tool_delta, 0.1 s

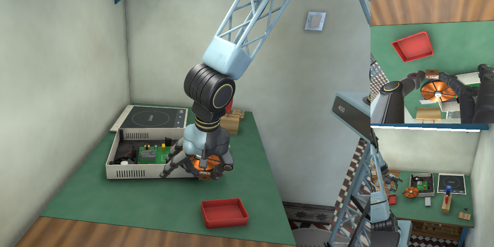R 72 430 594, 5 96 26, -98 0 19, 29, tips 0 -28 176, 30 111 168, 0 24 178, -30 110 167. Base. Camera 557, 2 43 90, 100 -4 0

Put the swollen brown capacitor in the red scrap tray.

R527459523494500475485t500503499i500501499m500494498r500501500 B500500500
